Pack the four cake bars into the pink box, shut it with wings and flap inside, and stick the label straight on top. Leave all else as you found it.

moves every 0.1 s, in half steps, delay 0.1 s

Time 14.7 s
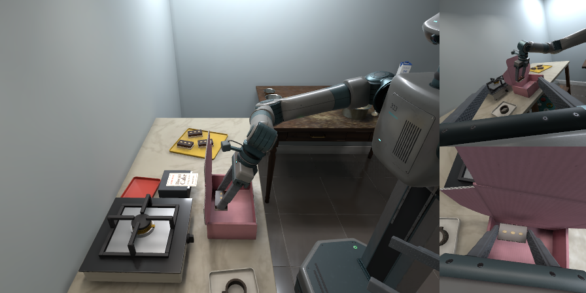C533 R501657405455589501501500600071e551617485 L578615322428507569569513571128e675675301

R500556503
R500592506
R500612506
R500604503
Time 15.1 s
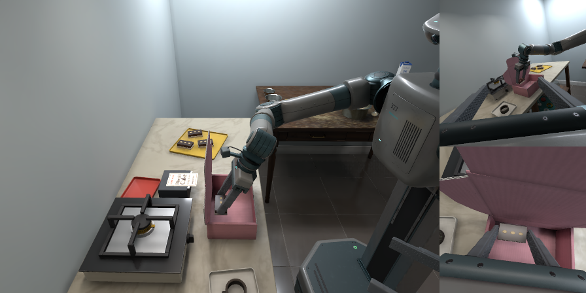C533 R501664405455589501502500600071e552621485 L579615322428507569569513571128e675675301

R501578502
R501546502
R503520503
R503508503500502500514
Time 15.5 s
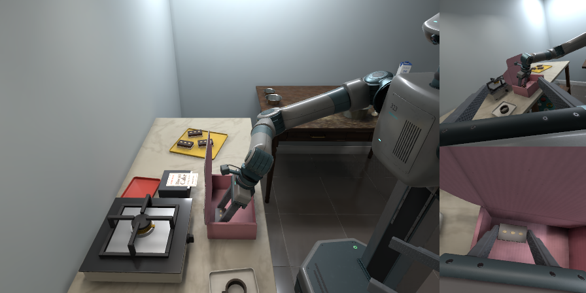C533 R500679405455589501502500600072e554628486 L578615322428507569569513571128e675675301

hold
hold
hold
hold
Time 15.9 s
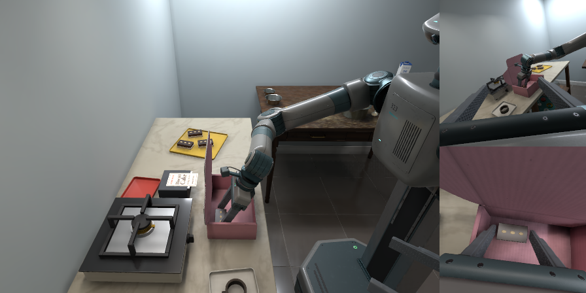C533 R500680405455589501503500600086e554629486 L578615322428507569569513571128e675675301

hold
hold
hold
R503496503
hold
hold
R501498504
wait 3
R501466502
R501432502
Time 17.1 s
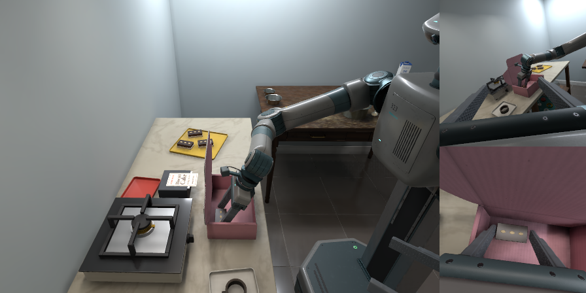C533 R500680406455589501502500600086e554629486 L578615322428507569569513571128e675675301

R501390502
R505374506
R508374527500504500500e479418513
R514392555500512500500e480408541
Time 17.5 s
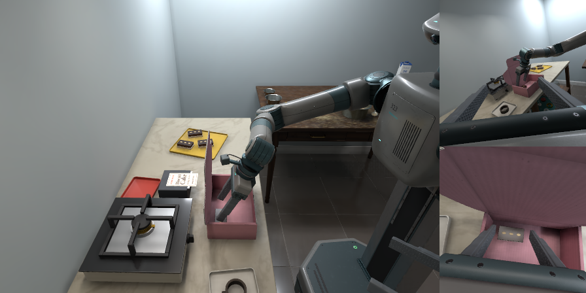C533 R500666406455589501502500600086e552622486 L578615322428507569569513571128e675675301

R521428593500520500500e485416577
R528464622500528500503e494430602
R531492641500532500500e501442611
R533504647502532499500e510452617
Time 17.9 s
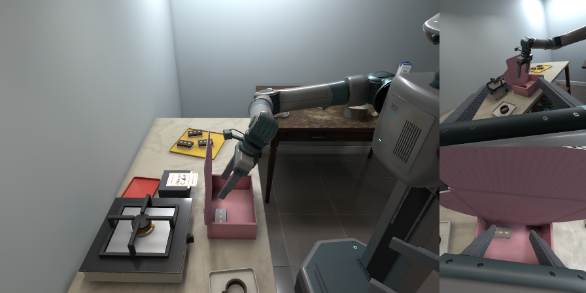C533 R503652417455589505511500599088e549608496 L578615322428507569569513571128e675675301

R533508647502532499500e515450614
R534510648502534499500e521456612
R529510648502534499500e526470605
R525510649502536499500e532478605
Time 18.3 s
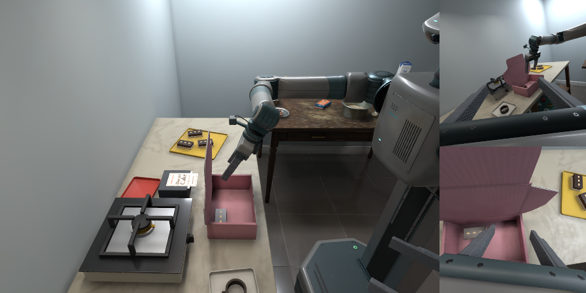C533 R508653441456589513529500596089e551600516 L578615322428507569569513571128e675675302

R515510650500536497500e535484600
R503508649500536500500
R492508648500536500500
R482508646502536499503
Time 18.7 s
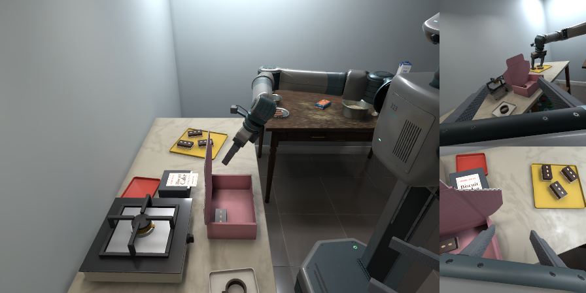C533 R510654465460589522548500588089e557597533 L579615322428507569569513571128e675675301

R471508646502536499500
R463508642502536499500e537500563
R454508639501536502500
R449506636501536502500
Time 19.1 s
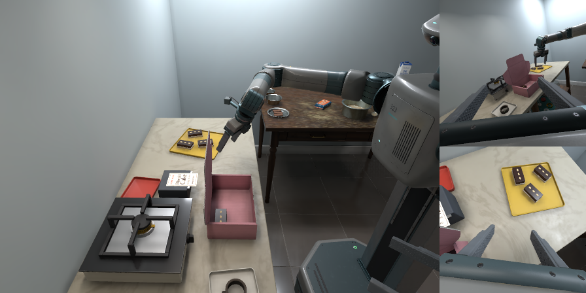C533 R506656489466589530565499576092e564598547 L578615322428507569569513571128e675675301

R443508632501536502500
R438506632501536502500
R434506628501534502500
R430506626501534502500
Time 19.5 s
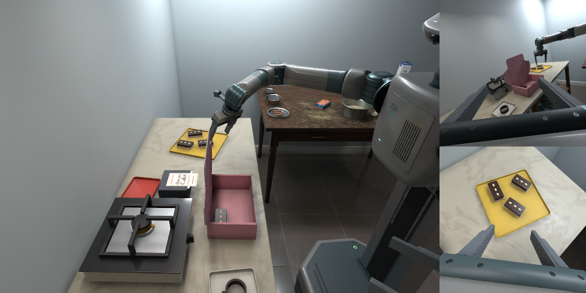C533 R496658511473589537579499561092e568598553 L578615322428507569569513571128e675675301

R426506621503534503500
R423506618503534503500
R420506615501532504500
R418506612500532503500
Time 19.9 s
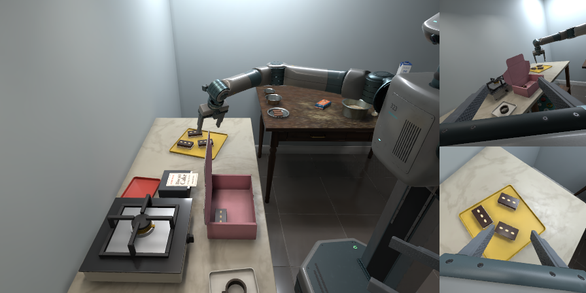C533 R484659531480589542590499544092e567599552 L578615322428507569569513571128e675675301

R423504600501528504500
R431504588503526503500
R442502573503520503500
R461500550503514503500
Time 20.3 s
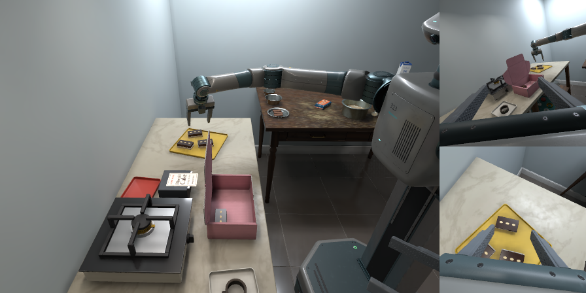C533 R471660549488589544596499528092e561599542 L578615322428507569569513571128e675675301

hold
hold
hold
hold
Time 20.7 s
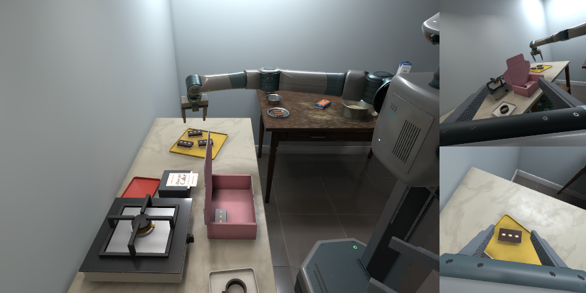C533 R466661555490588546598500522092e557599534 L578615322428507569569513571128e675675301

hold
hold
hold
R503500497
hold
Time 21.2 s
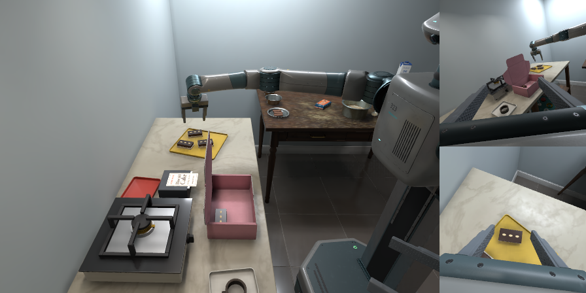C533 R465661555489588546598500522092e557599535 L578615322428507569569513571128e675675301

hold
hold
hold
R501532502
R498564501
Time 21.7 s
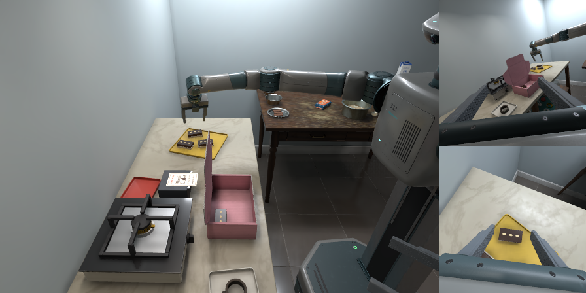C533 R465661554489588546598500522092e557599535 L578615322428507569569513571128e675675301

R500590503
R500588500500500500497
R503568500500500500496
R503546500500500500497
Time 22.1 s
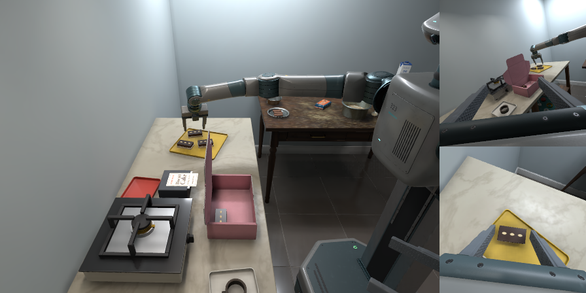C533 R465675554490588546598500522087e557605532 L578615322428507569569513571128e675675301

R504524502
R503510500
hold
R503500500500500500497
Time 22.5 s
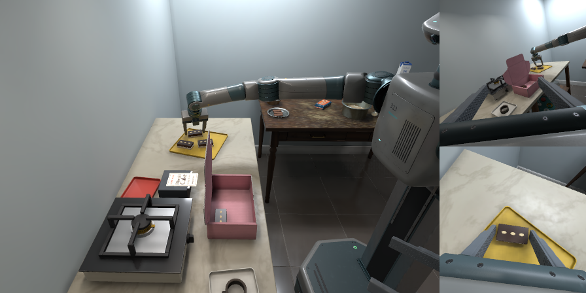C533 R465679555490588546598500522085e556608530 L578615322428507569569513571128e675675301

hold
R504498502500500500497
hold
R504498502500500500497
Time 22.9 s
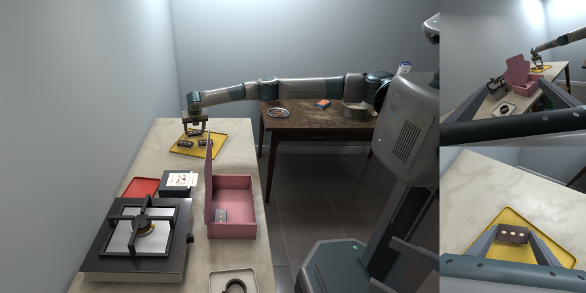C533 R465679554490588546598500522079e556609529 L578615322428507569569513571128e675675301

hold
hold
hold
R503498500500500500497
R503498500500500500496
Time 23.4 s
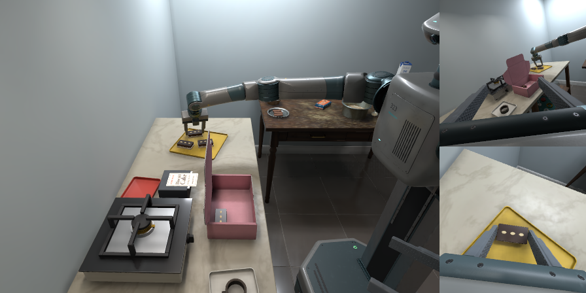C533 R465679555490588546598500522076e556609529 L578615322428507569569513571128e675675301

R503498500498500501509
R503498500498500501497
R504498502498500501496
R504498502500500500509
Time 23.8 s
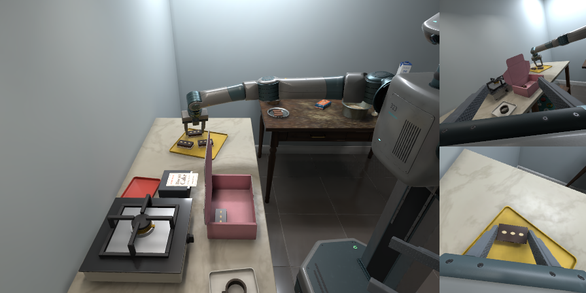C533 R465679554490588546598500522074e556608530 L578615322428507569569513571128e675675301

R504498502500500500497
R503496500
R503480500
R504458499500500500496
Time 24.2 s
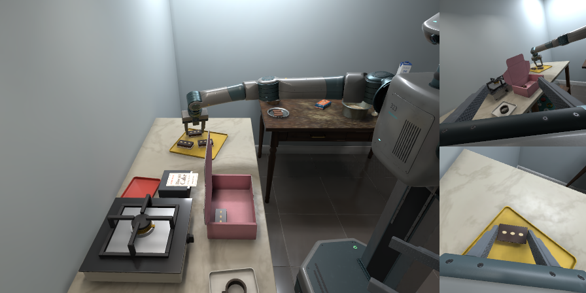C533 R465679555490588546598500522073e556608530 L578615322428507569569513571128e675675301

R507422496500498500509
R515396490500496500497
R532402472500490500496
R550424456500484500509e535456576
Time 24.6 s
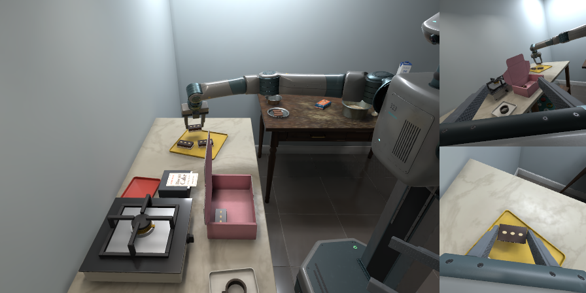C533 R466667553489588546597500523071e557603534 L578615322428507569569513571128e675675301

R568450441500478500497e546470585
R583462427499472498500e550478584
R595472417499468498500
R601476409499466498496
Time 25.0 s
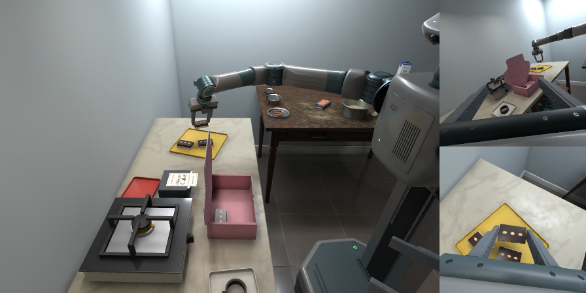C533 R476658544482588544593501536070e564597548 L578615322428507569569513571128e675675301

R602478404499464498509
R598478400499464496497
R592480395499462496496
R582484388499462496509
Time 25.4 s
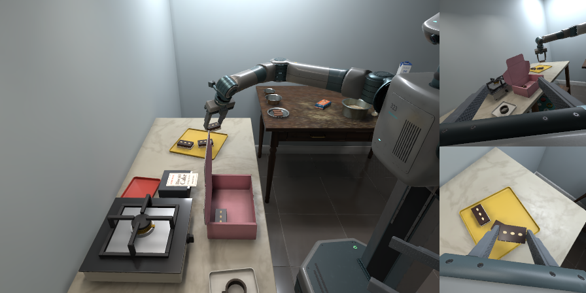C533 R492654528474588540584500554069e572596559 L579615322428507569570513571128e675675301

R572488378499460498509
R559490371499460498500
R547494363499458498500e470496463
R536498359499458498500e461494449
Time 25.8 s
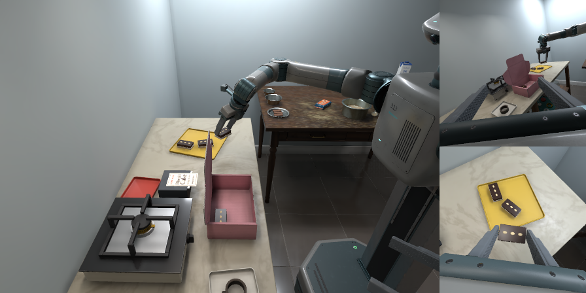C533 R504652508466588533570500572069e572596559 L578615322428507569569513571128e675675301

R523500357499458498500
R515502356499458498500
R506502356499458498500
R501506356500460500500
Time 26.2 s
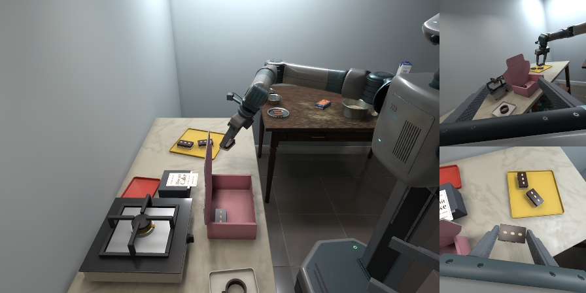C533 R507652485460588524551500586069e565595550 L578615322428507569569513571128e675675301

R494506356498460501500
R489508358498462501500e457504412
R484508357498462501500e460502410
R481510360498462501500e462500403
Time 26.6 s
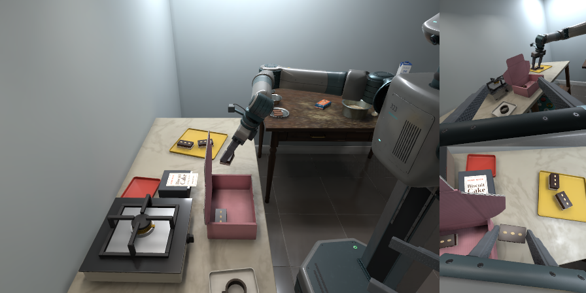C533 R506654461455588515530499595069e558596535 L578615322428507569569513571128e675675301

R478512360498462501500 Le499500498
R473512361498462501500
R477508377498466501500
R485506420
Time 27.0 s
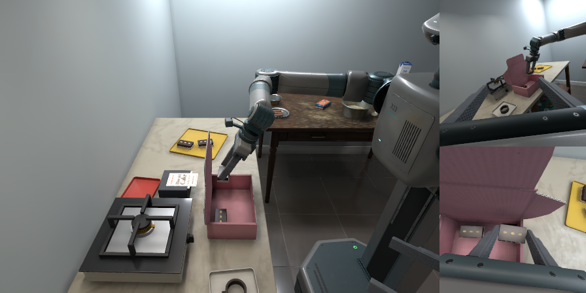C533 R502656437453588505509499600069e552596519 L578615322428507569569513571128e675675301

hold
hold
hold
hold
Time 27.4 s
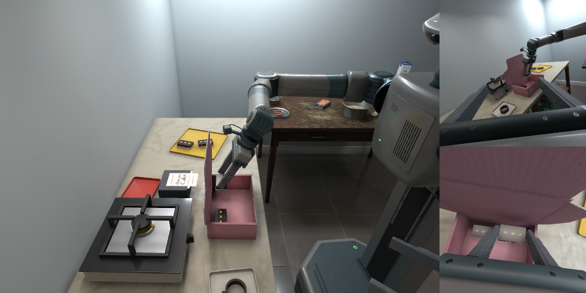C533 R501657430453588501502500600069e550597512 L578615322428507569569513571128e675675301

hold
hold
hold
R501498504
hold
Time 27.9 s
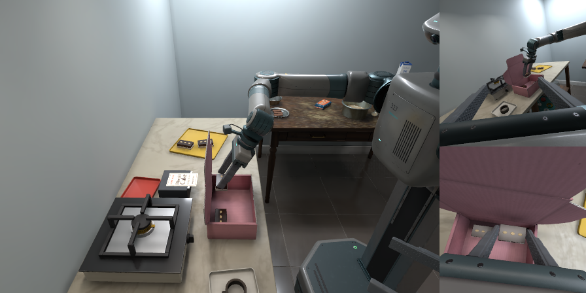C533 R501657430453588501502500600069e550597512 L578615322428507569569513571128e676675301

hold
hold
R503536503
R503576503
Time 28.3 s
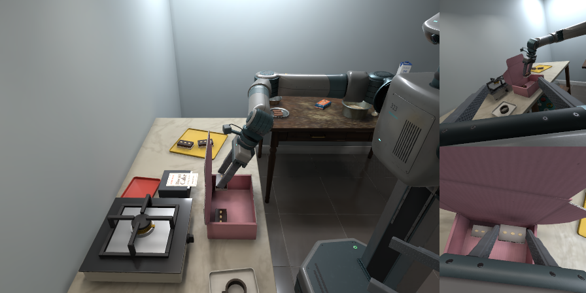C533 R501657430453588501502500600069e550597512 L578615322428507569569513571128e676675301

R503610503
R503614503
R504592502500498500500
R504564502
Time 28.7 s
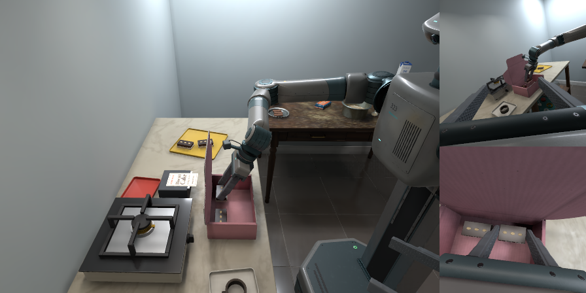C533 R501674430453588501502500600069e551606512 L578615322428507569569513571128e675675301

R504532502
R501512502500500500516
R503506500499500498500
hold
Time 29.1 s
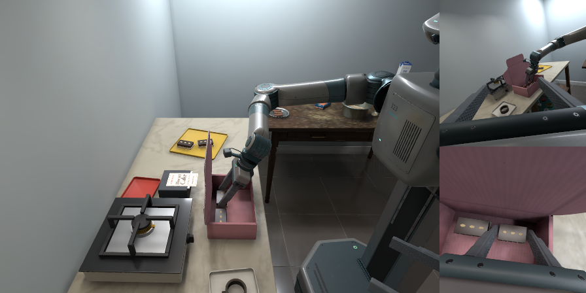C533 R501680430453588501502499600085e551611512 L579615322428507569569513571128e676675301

hold
hold
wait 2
R500468503
R500438503
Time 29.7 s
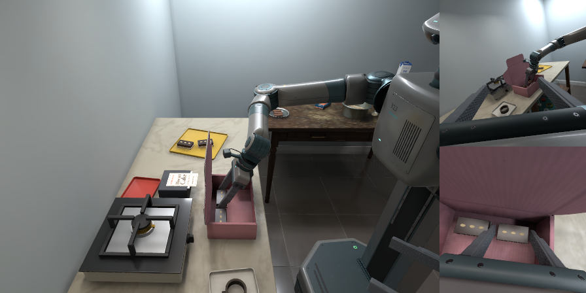C533 R501680430453588501502500600085e552611512 L578615322428507569569513571128e675675301

R501400502
R504382505500500500497e494430505
R503376519500500500496e499428520
R503388540500498500497e506432537 Le497498500
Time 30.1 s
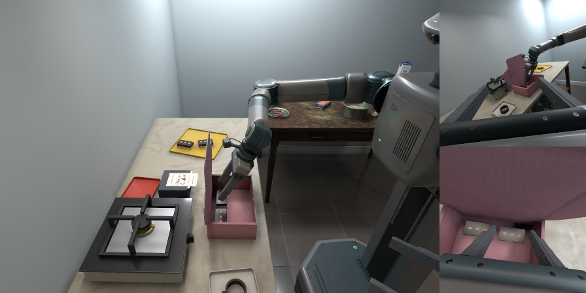C533 R501667430453588501502500600082e551604513 L578615322428507569569513571128e675675301

R505424575500496500500e517456571
R505462605500494500497e529478600
R506492628500492497500
R506504634500492497497
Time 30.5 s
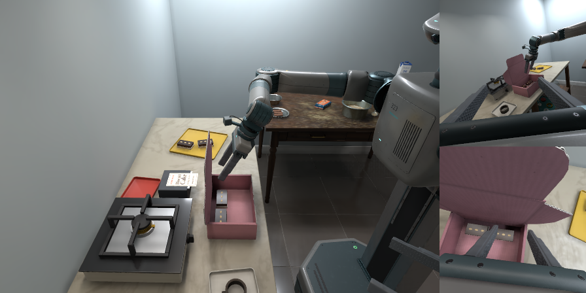C533 R501653439453588500500500600076e553595523 L579615322428507569569513571128e675675302

R504510635500492497500
R500512633500492500497
R493512631500492500500
R486512632500492500497e566502602
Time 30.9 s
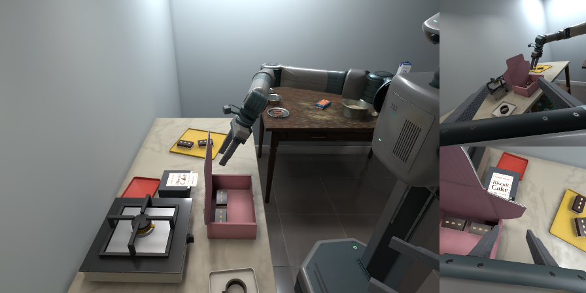C533 R501654461454589498495500600070e561596543 L578615322428507569569513571128e675675302

R480512632502492499500
R472510631500492500497
R468510630500492500500
R463512628499492498497
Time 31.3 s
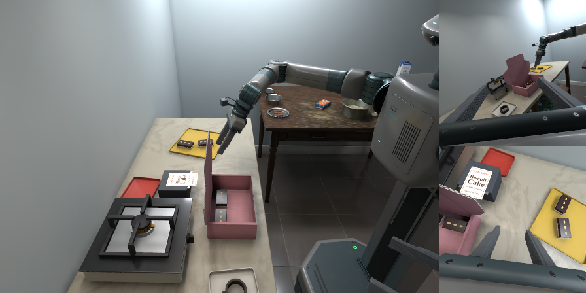C533 R498656483454589496490500599064e572597559 L578615322428507569569513571128e675675301

R461512628500492500500
R457512626500492500500e541498541
R452510625500492500500e539498535
R451510623500492500497 Le501496504
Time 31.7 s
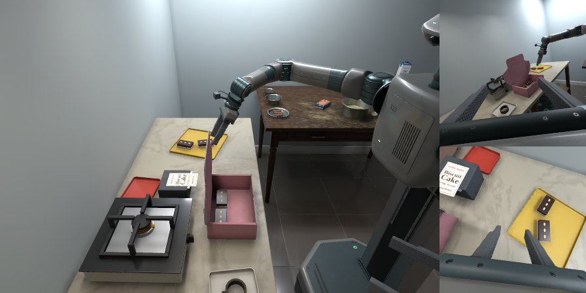C533 R491659504455589493485500599061e581598569 L578615322428507569569513571128e675675301

R450510622500492500500
R452512615501494502500
R464506583501496502500e503502503
hold
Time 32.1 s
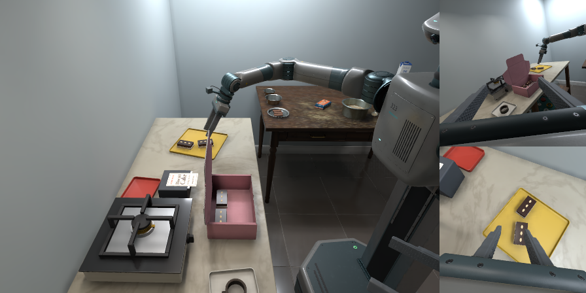C533 R483661524456589491480501598058e586599573 L578615322428507569569513571128e675675301

hold
hold
hold
R503498500500500500500
